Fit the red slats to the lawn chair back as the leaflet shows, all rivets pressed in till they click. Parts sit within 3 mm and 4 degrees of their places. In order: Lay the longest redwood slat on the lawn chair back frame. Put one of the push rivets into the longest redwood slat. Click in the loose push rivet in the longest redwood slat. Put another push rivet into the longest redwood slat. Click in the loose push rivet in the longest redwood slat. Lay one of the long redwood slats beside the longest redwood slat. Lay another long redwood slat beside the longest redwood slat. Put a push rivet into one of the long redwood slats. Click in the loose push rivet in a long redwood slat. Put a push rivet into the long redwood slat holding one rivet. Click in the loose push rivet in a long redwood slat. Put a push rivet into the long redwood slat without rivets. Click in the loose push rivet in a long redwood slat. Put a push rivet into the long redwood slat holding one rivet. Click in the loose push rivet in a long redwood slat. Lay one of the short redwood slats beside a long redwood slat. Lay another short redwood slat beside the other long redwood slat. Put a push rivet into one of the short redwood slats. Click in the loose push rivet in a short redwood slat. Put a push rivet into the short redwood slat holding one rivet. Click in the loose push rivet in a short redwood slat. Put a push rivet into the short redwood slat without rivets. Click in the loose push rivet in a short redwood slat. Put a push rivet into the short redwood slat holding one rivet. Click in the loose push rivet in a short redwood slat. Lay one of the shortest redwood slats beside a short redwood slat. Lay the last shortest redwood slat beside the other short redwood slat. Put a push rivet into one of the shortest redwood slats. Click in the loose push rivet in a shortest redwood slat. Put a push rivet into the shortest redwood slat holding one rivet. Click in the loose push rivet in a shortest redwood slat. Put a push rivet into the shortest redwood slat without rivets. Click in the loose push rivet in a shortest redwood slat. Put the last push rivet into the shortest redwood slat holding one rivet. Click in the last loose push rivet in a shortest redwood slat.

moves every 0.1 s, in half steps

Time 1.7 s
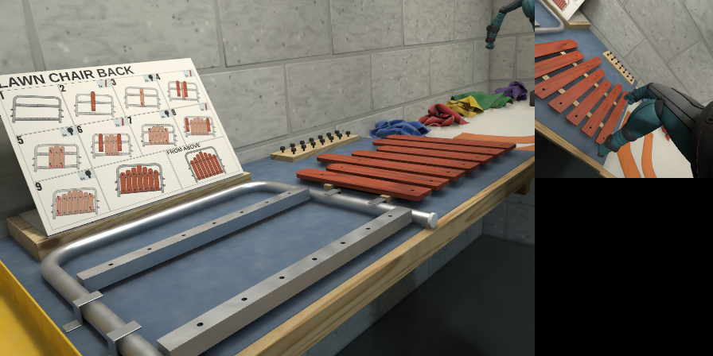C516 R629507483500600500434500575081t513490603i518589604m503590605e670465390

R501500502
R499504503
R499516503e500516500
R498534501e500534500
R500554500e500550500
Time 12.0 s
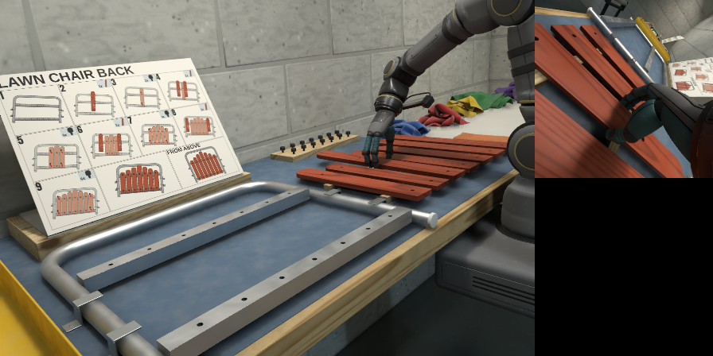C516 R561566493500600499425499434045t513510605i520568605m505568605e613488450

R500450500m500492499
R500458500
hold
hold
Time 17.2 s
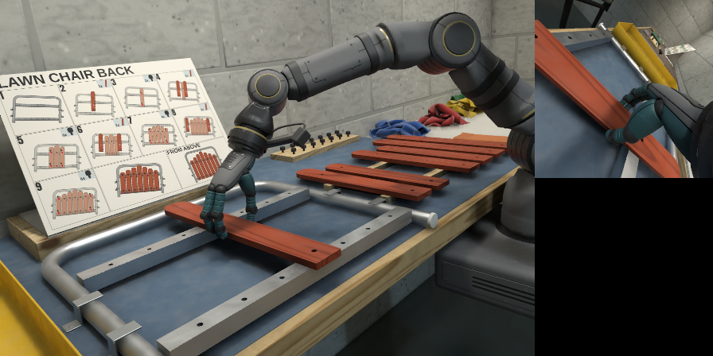C516 R482563406500600501427500432047t513509605i520568605m506568606e576505440

R501492502t500499500i500502500m500502500
R501484502t500499500i500503500m500503500
R501470502t500498500i500503500m500503500
R501444502t500497500
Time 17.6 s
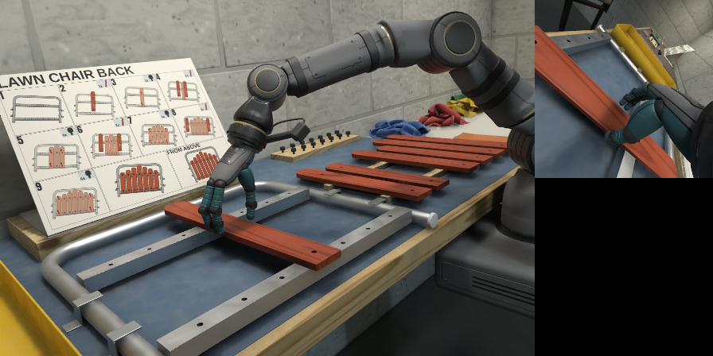C516 R482561406500600501427500432052t513507605i520571605m506572606e576504440

R501426502497500499500t500498500
R501436502t500499500i500501500
hold
R503486501
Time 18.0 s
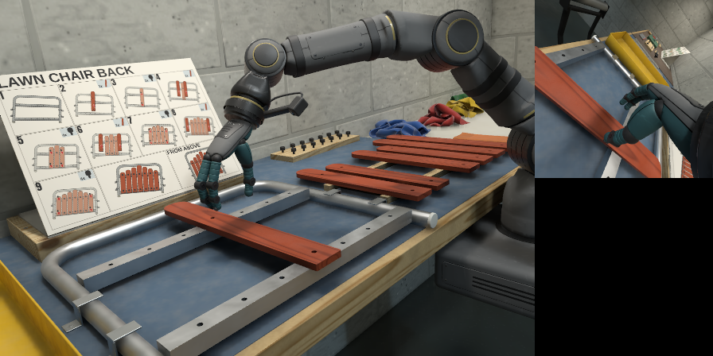C516 R482552406500600500427500432054t513506605i520572605m506572606e577504439

hold
hold
hold
R502494513500502500500t500505500i500495500m500495500
R503488525500506500500t500510500i500490500
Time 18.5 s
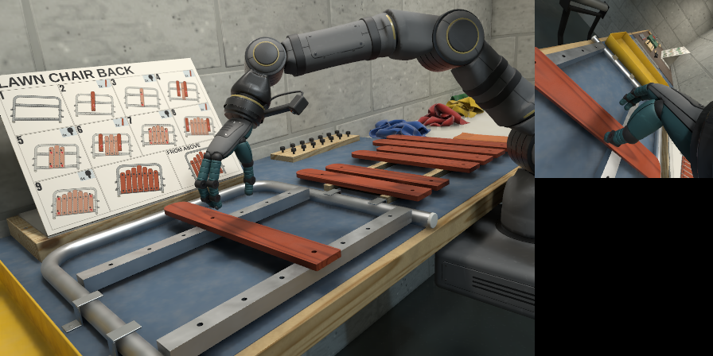C516 R482551407500600500427500432050t513508605i520570605m506570606e577503439

R509484556501516502500t500510500i500495500m500495500
R515484582501524502500t500504500i500495500m500495500
R521486612501534502500t500503500i500497500m500495500
R523490631499538503500t500502499m500498499
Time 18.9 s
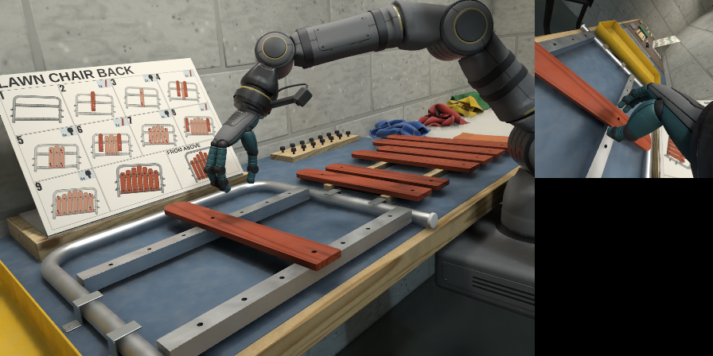C516 R484549420499600500418499443036t513515605i520563605m506564606e582500442

R525494644499542503500t500501500m500498500
R526498647500544504500t500503500i500498500m500498500
R526498647501544502500t500500501i501500500m500499500
R526500647501544502500i500501500
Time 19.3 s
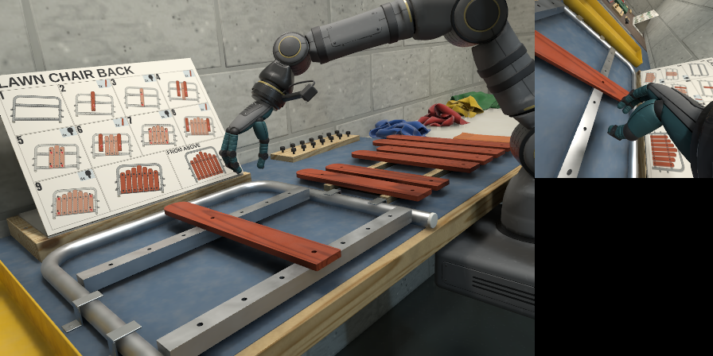C516 R488549443497600500407497464033t513517605i520562605m506562605e590495446

R526498647501544502500t500499500i500501500
R526500647502544504500
R526498647502544504500
R526498647502544504500
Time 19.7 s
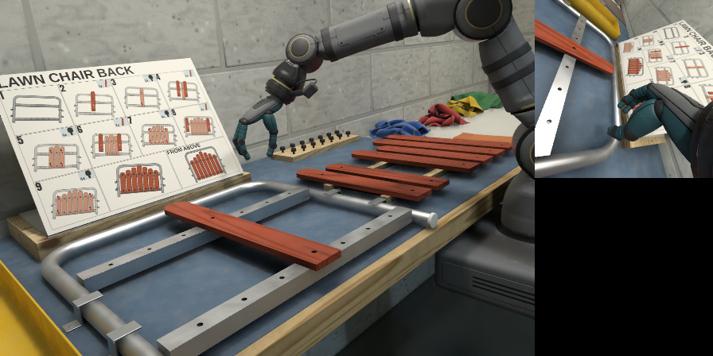C516 R492549464496600501401496485034t513516605i520563605m506563605e594493449

R526498647501544502500
R527500649501544502500
R526500647499544503500
R526500647502544504500
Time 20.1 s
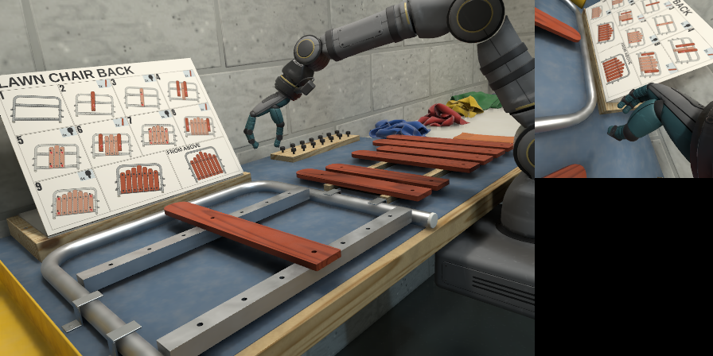C516 R496549491495600502401494513034t513516605i520563605m506563605e594494452

R526500647502544504500
R526500647502544504500e477520526
R526498647502544504500
R525498645502544504500
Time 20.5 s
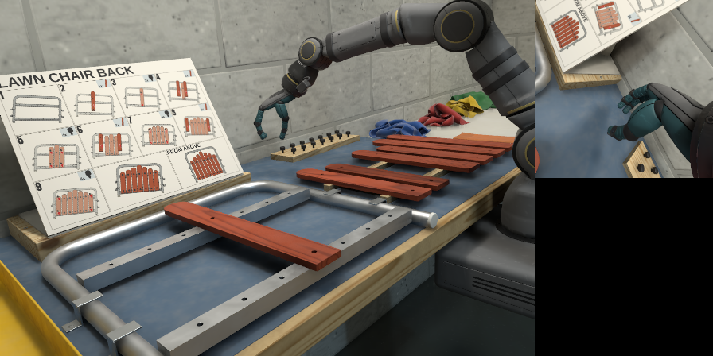C516 R501549515494600504407493537034t513516605i520563605m506563605e591497457

R525498645502544504500
R525502645502544504500
R525508645502542504500
R524520642502542504500
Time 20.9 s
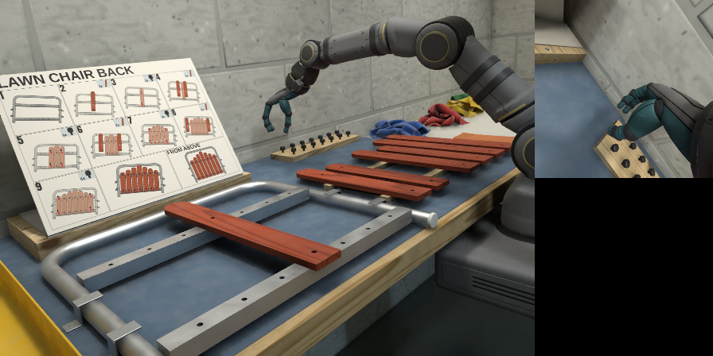C516 R504549538493600506419491558034t513516605i520563605m506563605e586504465

R521538623502536504500
R517554600502530504500
R512556563
R506548535501510502500
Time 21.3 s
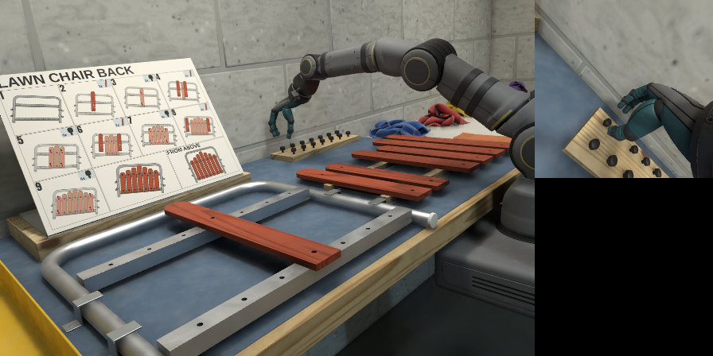C516 R507557554493599507429490570034t513516605i520563605m506563605e581514474

R504530513
hold
hold
hold
R500498500
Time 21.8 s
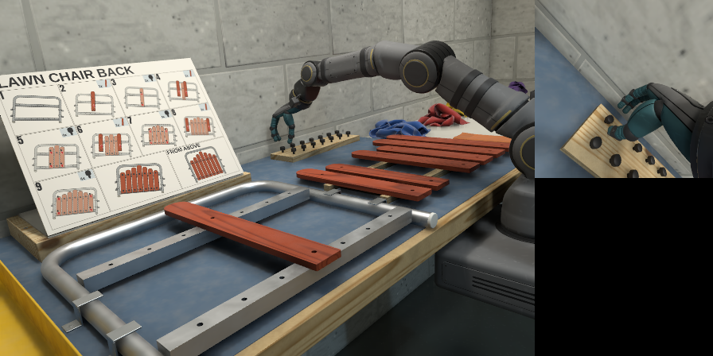C516 R507560555493599508430490571034t513516605i520563605m506563605e581515474

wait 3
R497510499t500506500i500494500m500495500
R493520499500502500500t500512500i500488500m500489500
R493530499t500513500i500487500m500488500
R495530503t500503499i500498499m500499499
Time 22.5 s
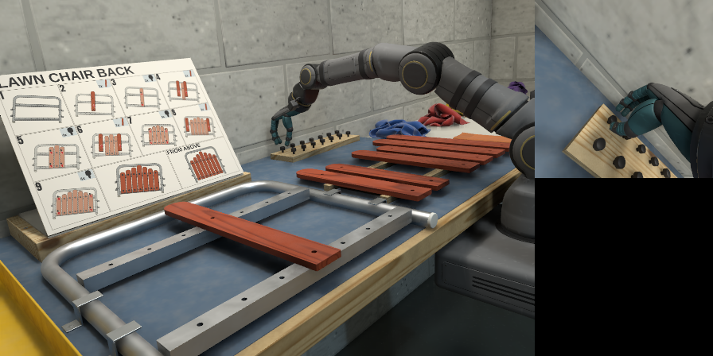C516 R507562554493599508430490571020t513523605i520555606m506556605e580516474

R499524503t500507498i499496499m500497499
R499516503t500501500i500499500m500499500
Rt500504500i500496500m500496500
Rt501506498i500495499m499496499
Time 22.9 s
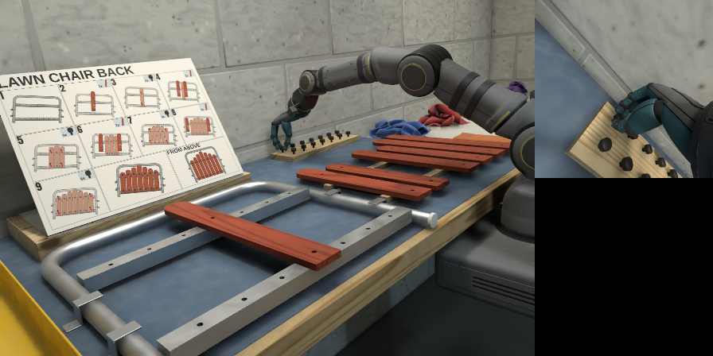C516 R506566555493599508431490571011t513528604i520551605m506552605e580517475

Rt501510496i499495498m499495498
hold
Ri499496498
Rt500507498i499496499
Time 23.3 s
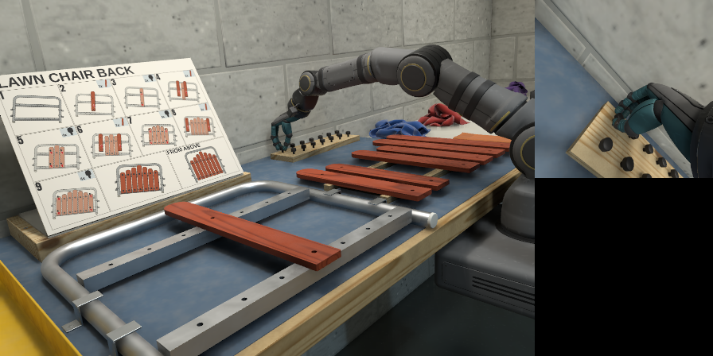C516 R506566555493599508431490571008t513530603i520549605m505551605e580517475

Rt500505499i500497499m500497499
hold
R502488499
R502476499t500507498
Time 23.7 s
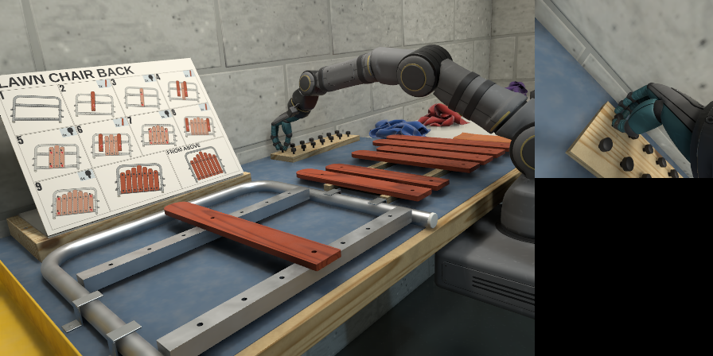C516 R506566555493599508431490571009t513529604i520549605m505551605e580517475

R502456499
R501448502
R501456502
hold
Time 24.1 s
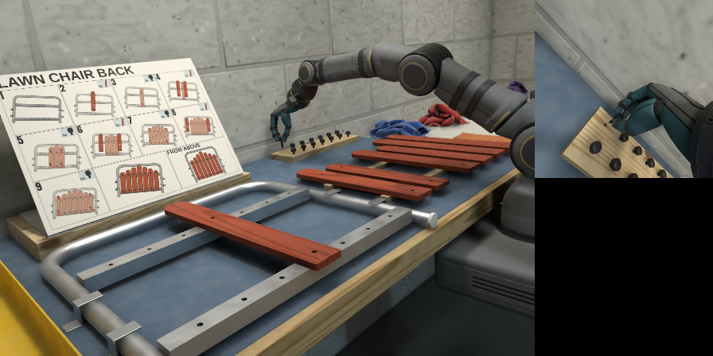C516 R506558555493599508431490571008t513529604i520549605m505551605e580516475

hold
hold
hold
R501488497
R501476488t501507498i499497500
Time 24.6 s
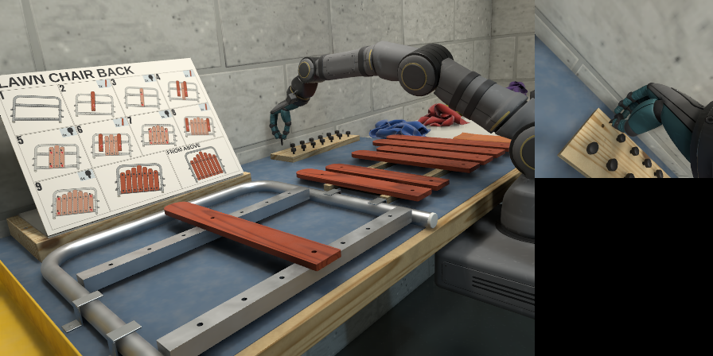C516 R506557555493599508431490571008t513529604i520549605m505551605e580516475

R499458465498498501500t501508498
R497452435m500496499
R494454401500496500500i499496499
R495468374500494500500
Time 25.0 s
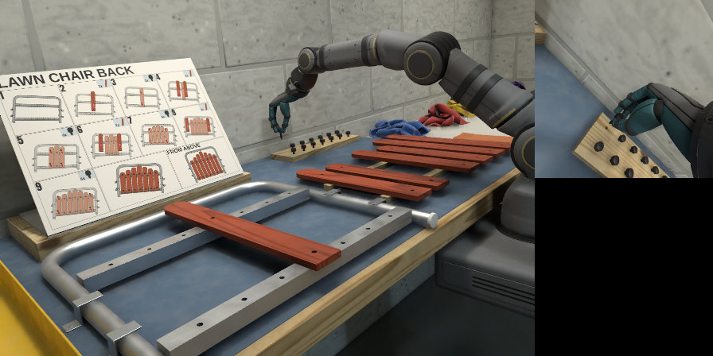C516 R505551546493599507430490571008t513529604i520549606m505551605e582509468

R493482357500494500500t500509497i499495498m500495498
R493492352500494500500t501510497
R493498350500494500500
R493500350497494499500
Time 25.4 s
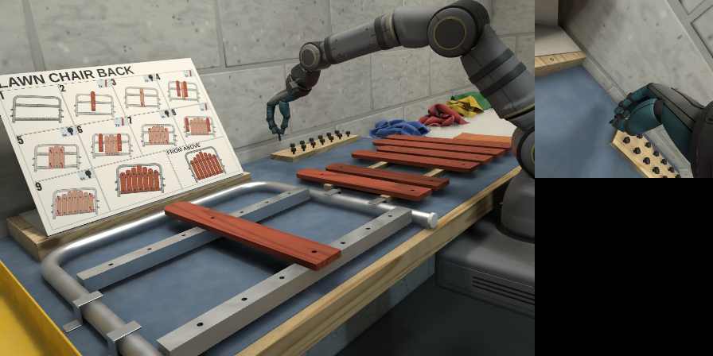C516 R504548526492599508428489568008t513529604i520549605m505551605e588497453

R493500350497494499500m500495498
R493498352497494499500
R493498352500494500500
R493500352499494498500
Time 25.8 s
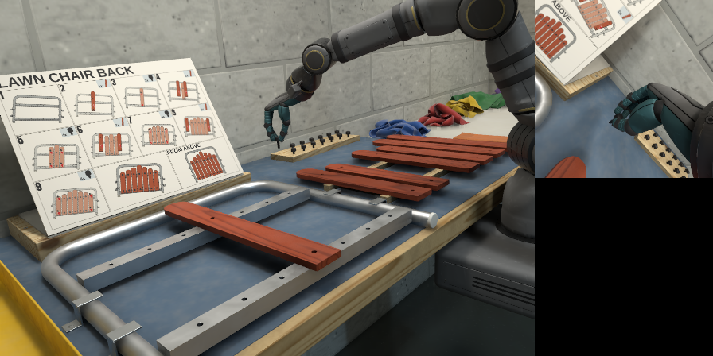C516 R503548502491599507426489566008t513530604i520549605m505551605e596492443

R495500351499494498500
R495500351499494498500
R495498351500494500500
R498500352498494501500
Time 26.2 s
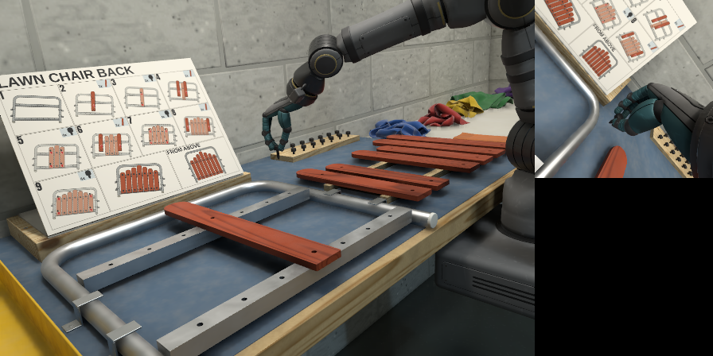C516 R502549477492599507423489563008t513530604i520549605m505551605e602489437

R500498352498494501500
R502498352497494499500
R502500352499494498500
R504500352499494498500
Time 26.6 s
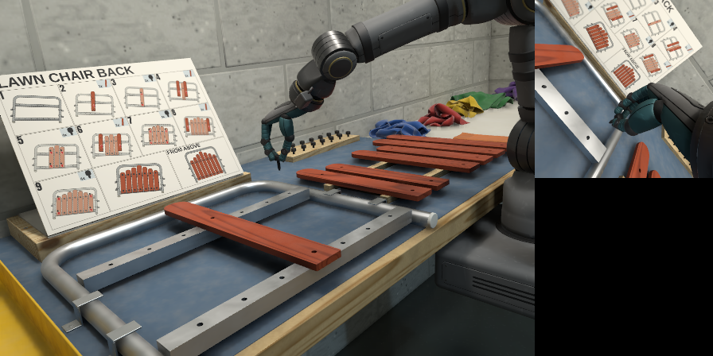C516 R502548450491599506421489561008t513530604i520549605m505551605e605489434

R506500351500494500500
R509500352500494500500
R511500353500494500500
R512498354498494501500e489510459
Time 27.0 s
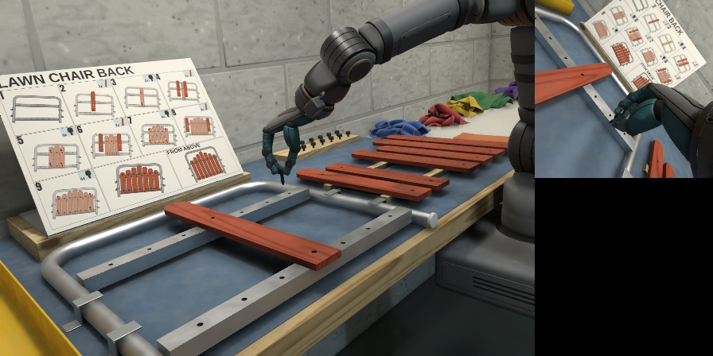C516 R503549425491599506419489558008t513530604i520549605m505551605e604489430

R517498354498494501500
R518498354498494501500
R521500355500494500500
R522504356500494500500
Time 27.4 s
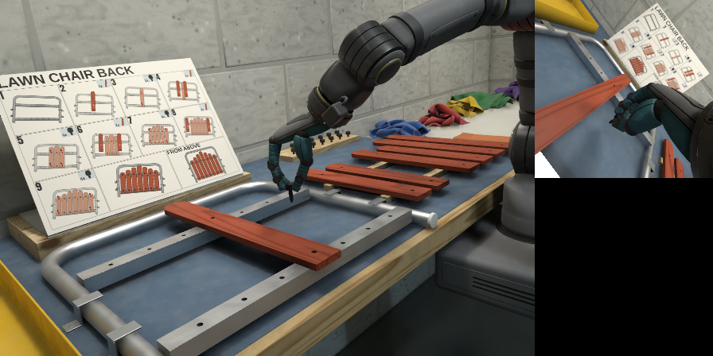C516 R505548401491599506418489555008t513530604i520549605m505551605e602491422

R525512368499494498500
R524520384499494498500
R520524417
R512526447
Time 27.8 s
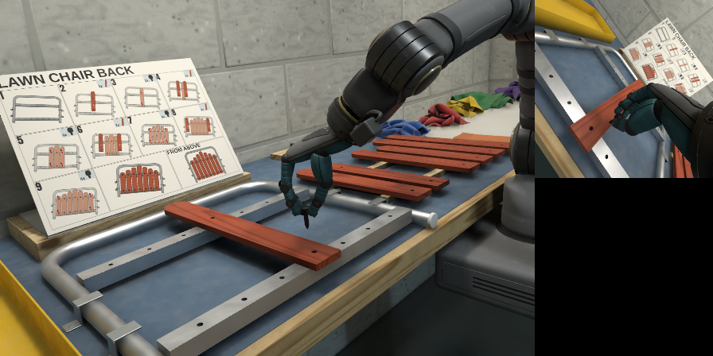C516 R509551381491599506416490553008t513530604i520549605m505551605e599495414

R505518478498498501500
hold
R500502500
hold
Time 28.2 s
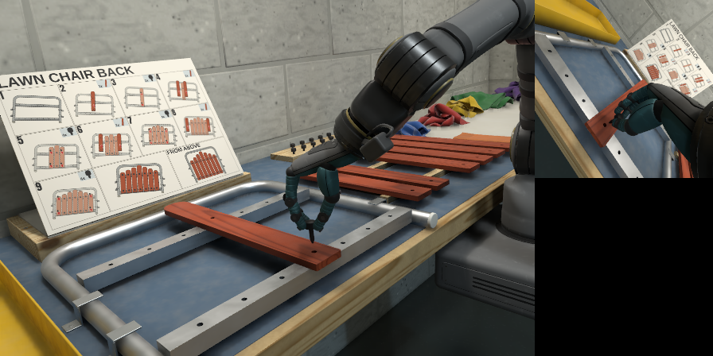C516 R510554378491599505415490552008t513530604i520549605m505551605e598496413

hold
Rt500510497i499496499
hold
hold
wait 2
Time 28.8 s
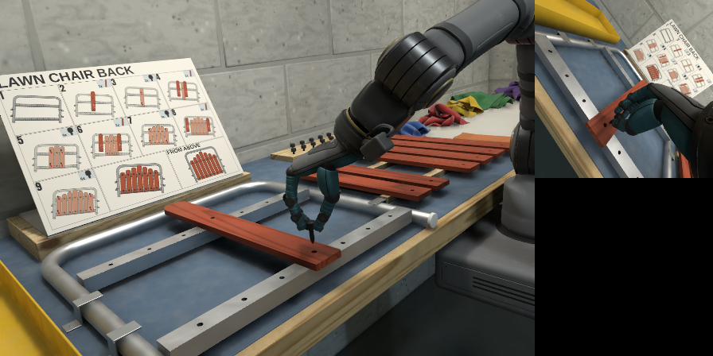C516 R510554378491599505415490552008t513530604i520549605m505551605e598496413

R500498504
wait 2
R501500502
R501504502
R501508502502500499500
R501510502
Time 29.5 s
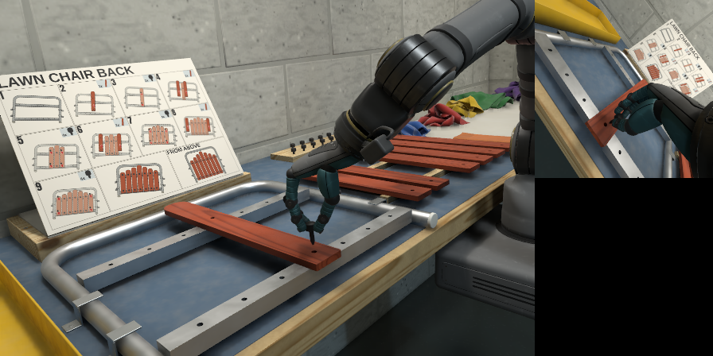C516 R510554378491599505415490552008t512530604i520549605m505551605e598496413

R501512502
R501514502
R501514502
R500514500
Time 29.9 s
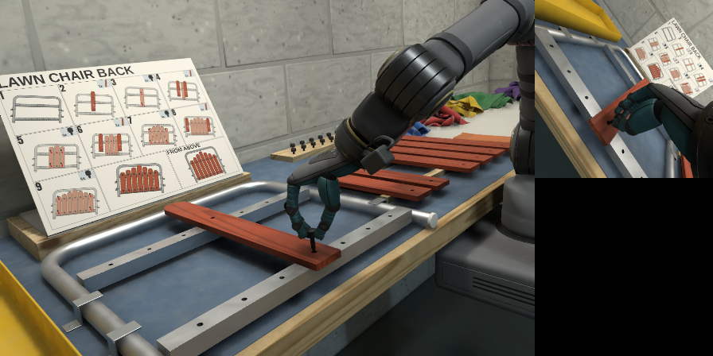C516 R510557378491599506415489552008t512530604i520549605m505551605e598496412

R500512500
R500514500
R501514502
R501514502
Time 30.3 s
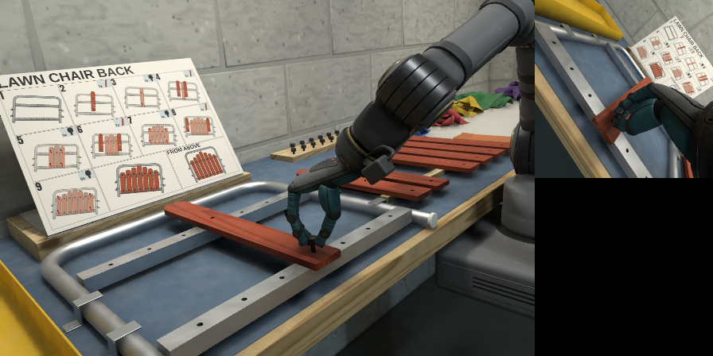C516 R510559378491599506415489552008t512530604i520549605m505551605e598497411

R501510502
R499506503
hold
hold
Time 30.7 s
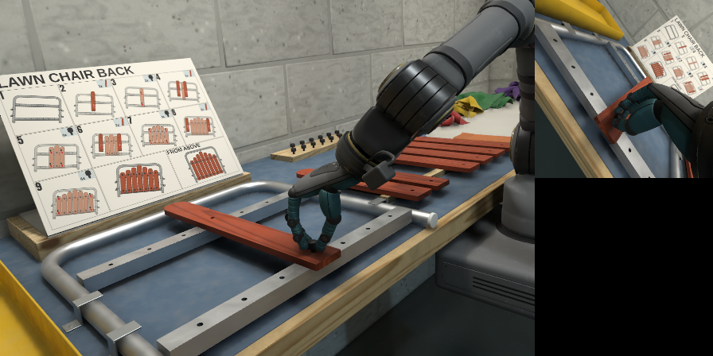C516 R510560377491599506415489552008t513530604i520549605m505551605e597497411

hold
Rt500509497i499497499
R502498504498502501500t500504499i500499500m500498499
R502496504t500499500i500501500m500501500
